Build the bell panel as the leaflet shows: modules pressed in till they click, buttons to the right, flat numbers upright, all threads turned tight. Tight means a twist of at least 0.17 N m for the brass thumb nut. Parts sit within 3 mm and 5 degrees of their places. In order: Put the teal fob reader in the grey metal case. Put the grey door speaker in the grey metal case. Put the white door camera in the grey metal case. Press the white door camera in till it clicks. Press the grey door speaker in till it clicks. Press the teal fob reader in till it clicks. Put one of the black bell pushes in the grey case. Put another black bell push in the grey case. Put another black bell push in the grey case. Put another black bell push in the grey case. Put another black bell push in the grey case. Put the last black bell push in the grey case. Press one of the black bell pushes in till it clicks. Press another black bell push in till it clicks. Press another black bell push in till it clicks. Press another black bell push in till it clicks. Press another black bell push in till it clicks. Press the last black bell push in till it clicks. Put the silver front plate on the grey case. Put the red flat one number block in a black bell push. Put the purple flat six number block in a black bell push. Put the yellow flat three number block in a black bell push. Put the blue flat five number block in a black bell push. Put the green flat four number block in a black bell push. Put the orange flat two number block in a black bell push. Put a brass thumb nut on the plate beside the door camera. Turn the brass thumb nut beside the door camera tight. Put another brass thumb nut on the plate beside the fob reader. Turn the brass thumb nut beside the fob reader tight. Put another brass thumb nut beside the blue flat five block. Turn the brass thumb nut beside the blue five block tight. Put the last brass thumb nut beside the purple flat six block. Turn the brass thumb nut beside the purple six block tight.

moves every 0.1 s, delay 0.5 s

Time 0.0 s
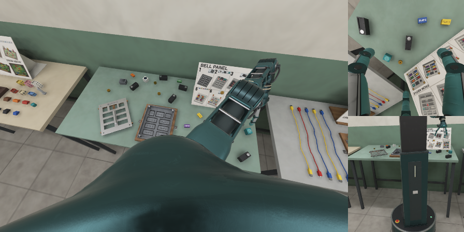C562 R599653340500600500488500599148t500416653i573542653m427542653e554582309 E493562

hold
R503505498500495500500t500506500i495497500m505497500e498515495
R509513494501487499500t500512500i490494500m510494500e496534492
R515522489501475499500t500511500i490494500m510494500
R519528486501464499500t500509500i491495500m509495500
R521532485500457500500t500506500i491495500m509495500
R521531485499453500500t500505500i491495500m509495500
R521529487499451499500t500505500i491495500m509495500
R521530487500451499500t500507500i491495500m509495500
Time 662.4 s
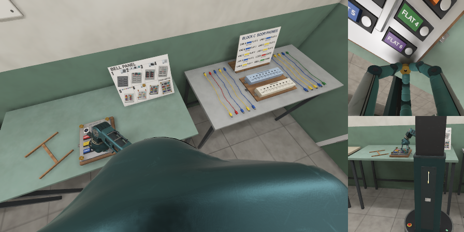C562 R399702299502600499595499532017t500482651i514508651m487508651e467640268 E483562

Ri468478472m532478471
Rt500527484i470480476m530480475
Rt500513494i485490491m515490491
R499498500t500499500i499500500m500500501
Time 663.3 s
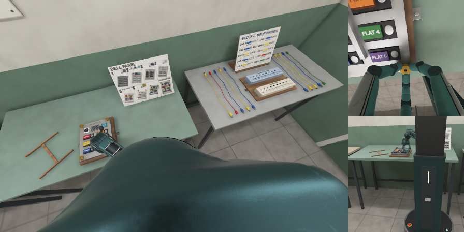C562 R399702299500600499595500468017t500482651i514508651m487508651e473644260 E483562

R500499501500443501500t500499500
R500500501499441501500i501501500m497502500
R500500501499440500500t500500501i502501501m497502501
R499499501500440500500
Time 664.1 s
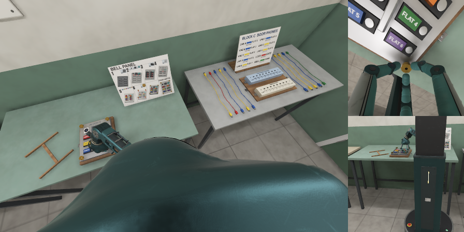C562 R399700299500600500587500550026t500477651i518511651m482510651e467640268 E483562

R500499500500441500500
R499499499500441500500
R500499499500441499500
R500499500501441499500
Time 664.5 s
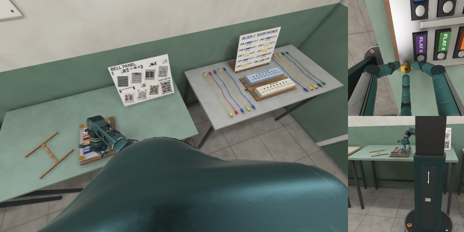C562 R399700299500600501520500598030t500477652i520512652m480512652e455631277 E483562

R500500500501441500500
R500500500500440500500
R500500500501440500500
R500500500501441500500
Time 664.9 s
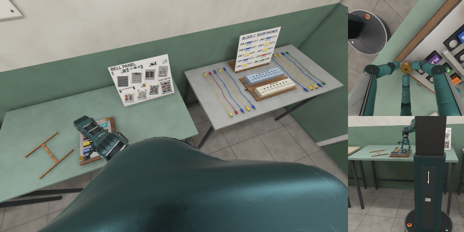C562 R399700299499600500440500580031t500476652i521512652m480512652e442619280 E483562

R500501499501441500500
R500501500501441500500
R500501500501441501500
R501500500500440501500
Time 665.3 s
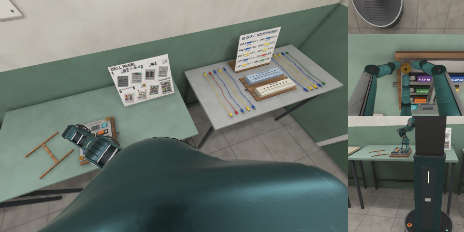C562 R399700299500600499400500508031t500476652i521512652m480512652e438618274 E483562

R501500500500440501500
R501500500500441501500
R501501500500441501500
R500502500500442501500
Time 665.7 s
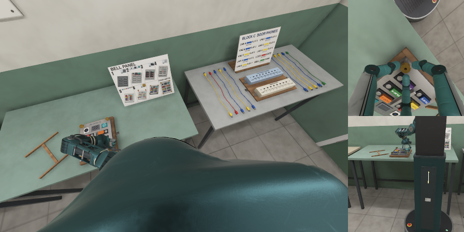C562 R399700299500600499428500430031t500476652i521512652m480512652e447630265 E483562

R500504500500444501500
R500504500500454501500
R500503501500474502500
hold
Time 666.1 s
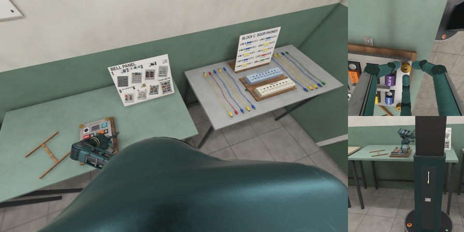C562 R399700299501600499505499400031t500476652i521512652m480512652e461640259 E483562

hold
R500500499500500500500
Rt500504500i497498500m504498500
Rt500505500
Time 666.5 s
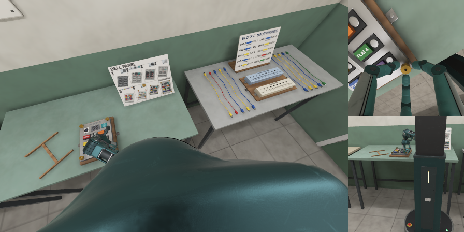C562 R399701299501600500573499432031t500476652i521512652m480512652e471644258 E483562

Rt500505500i497498500m504498500
Rt500505500i496498500m504498500
Rt500502500m504497500
Rt500499500i496498501m500500499
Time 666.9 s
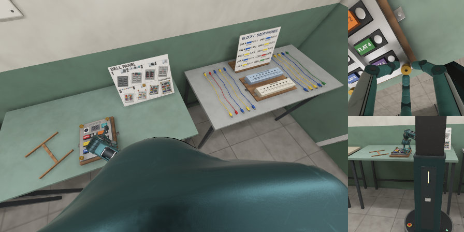C562 R399701299500600500578500438031t500476652i521512652m480512652e472644258 E483562

Rt500510496i489494495m512493494
Rt500522488i475486483m526485482
Rt500528484i470482476m532481476
Rt500523487i474485481m527484481
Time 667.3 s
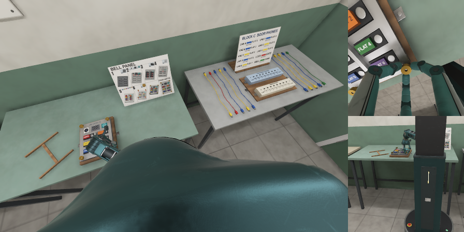C562 R399701299500600500578500438022t500481653i517510652m483510653e472644258 E483562

hold
R501500500
R501500500500508500500t500523487i472484479m528484480
R501500500500528499500t500522488i474484481m526485482
R501500499500546499500t500525485i470483477m529483478
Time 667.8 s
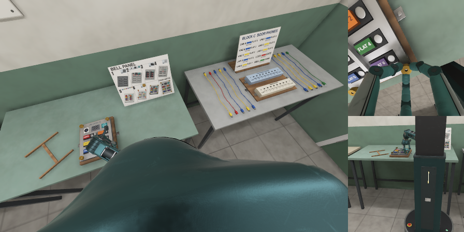C562 R399701299500600500578500438017t500483652i515509652m486508652e472644258 E483562

R501500499500556500500t500528483i467481473m532481474
R501500499500558500500t500530480i465479469m535480470
R501500499500560500500
R501500499501560499500
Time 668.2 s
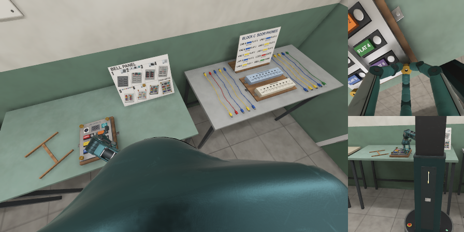C562 R399701299500600500573500432017t500483652i515509652m486508652e472644258 E483562

R501500499500560499500
R500500498500560499500
R500499498500560499500
R500499499499559499500
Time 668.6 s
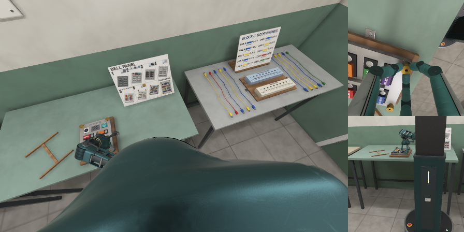C562 R399701299499600499504499400017t500484652i515509652m486508651e464641258 E483562

R500499499499559500500
R500499499499559500500
R499499498500559500500
R499499499499559500500
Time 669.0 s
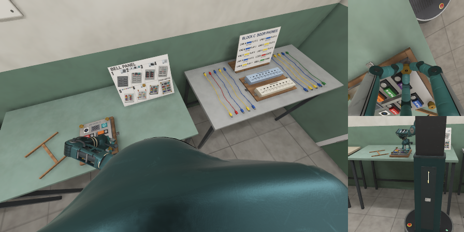C562 R399702299499600501427500432016t500484651i515509652m486508651e449632263 E483562

R499499499499559500500
R499499499499559500500
R499500499500559500500
R499500500500559501500
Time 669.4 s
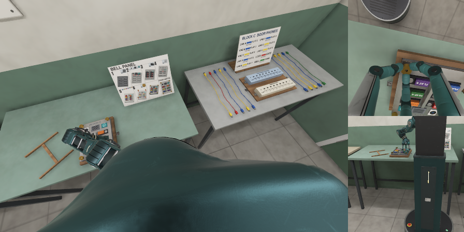C562 R399702299499600501400499510016t500484651i515509652m486508651e437619273 E483562

R499500500500559501500
R499500500500559501500
R499500500500559501500
R499500500500559501500
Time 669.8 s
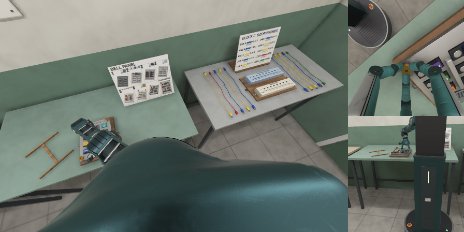C562 R399702299501600500441500581016t500484651i515509652m486508651e438615281 E483562

R500500500500559500500
R500500500500559500500t500529481i464479468m535480471
R500500500500559500500
R500500500501559500500
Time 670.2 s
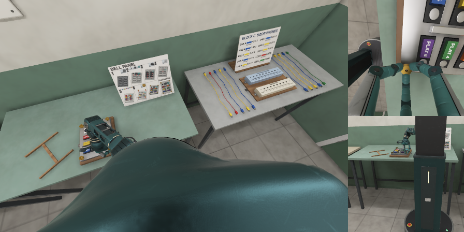C562 R399702299500600500522499598016t500484651i515509652m486508651e452629278 E483562

R501500500501557500500
R501500500501553501500
R500500500500535501500
hold
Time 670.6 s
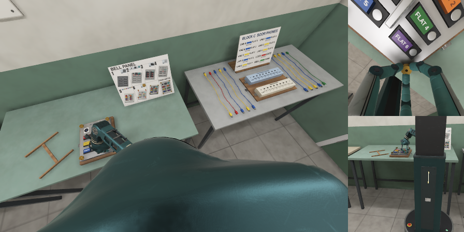C562 R399702299501600500588499548016t500484651i515509652m486508651e466639270 E483562

R501500500500503500500t500527483i466480470m533481474
Rt500522488i472483478m527485481
Rt500520489i473484480m525486483
Rt500518491i476485484m522487486
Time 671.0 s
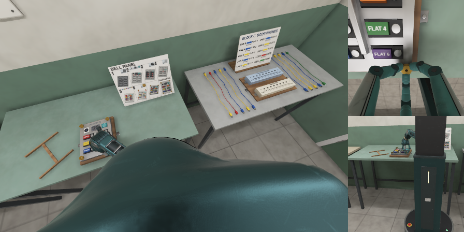C562 R399702299500600500596500473016t500484651i515509652m486508651e473644261 E483562

Rt500507497i490494495m509495496
R501499500t500500499i499500500m500500501
Rt500499500i501500500m499500500
Rt500499499i501501499m499501499
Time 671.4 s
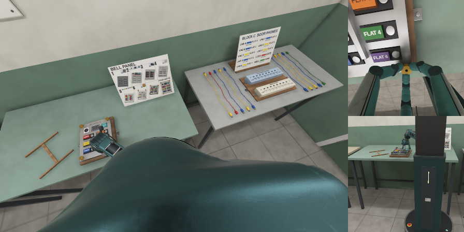C562 R399702299499600500595500468017t500484651i515509652m486508651e473644260 E483562

Rt500499499i501501499m499501499
Rt500497499i503502499m497502499
hold
Rt500498500i502501500
Rt500498501i501501501m498501501
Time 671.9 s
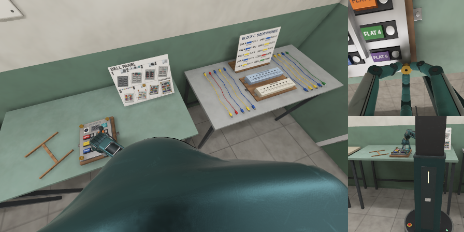C562 R399701299500600500595500468022t500481652i517510652m484509652e473644260 E483562

Rm498501501
R500498500
R500497500500497500500t500499500
R500497500500480500500
R500497500500461500500
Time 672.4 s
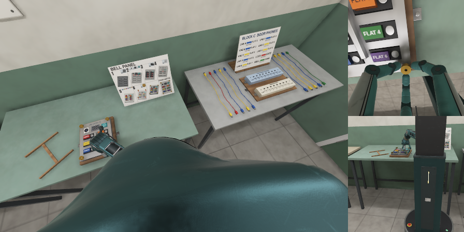C562 R399701299500600500595500468029t500478651i520512651m481511652e473644260 E483562

R500498501500448500500
R499499502500443500500
R499500501500441500500
R499499500499440500500
R500499500499440500500
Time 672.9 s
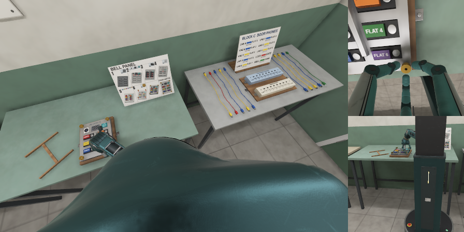C562 R399700299500600500598500478031t500476652i521512652m480512652e473644261 E483562

R500499501499441500500
R500500501499441500500
R499499500500441499500
R499499500500440499500
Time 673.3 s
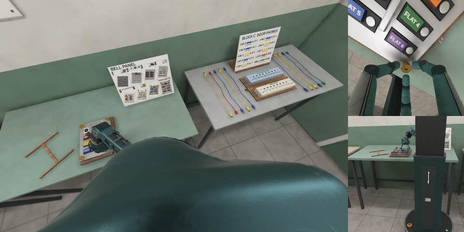C562 R399700299500600501585499553031t500476652i521512652m480512652e467640268 E483562

R500499500500441499500
R500499499500441500500
R500499499500441500500
R500500500500441499500
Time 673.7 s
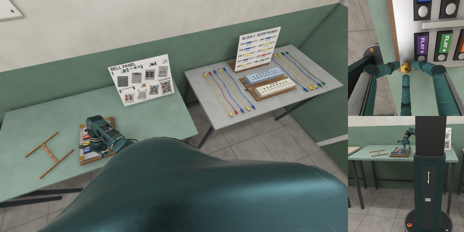C562 R399700299499600500516500599031t500476652i521512652m480512652e454631278 E483562

R500500500501441499500
R500500500501441500500
R500500499501441500500
R500500500501441500500
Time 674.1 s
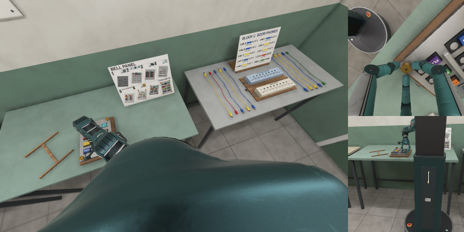C562 R399700299499600500436500577031t500476652i521512652m480512652e441618280 E483562

R500500499500440500500
R500501499500440501500
R500501500501441501500
R501501500501441501500
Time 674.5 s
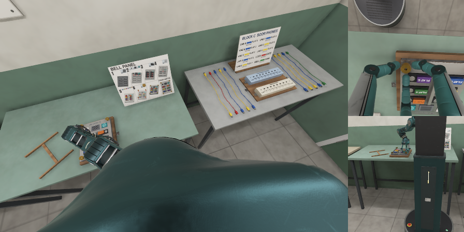C562 R399700299500600499400500504031t500476652i521512652m480512652e438619274 E483562

R501500500500441501500
R501500500500440501500
R500500500500441501500
R500502500500442501500
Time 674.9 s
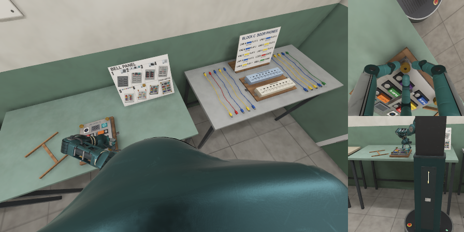C562 R399700299500600499432499427031t500476652i521512652m480512652e448631264 E483562

R500504500500444501500
R500505501500458501500
R500503501500479502500
R500500500500494501500
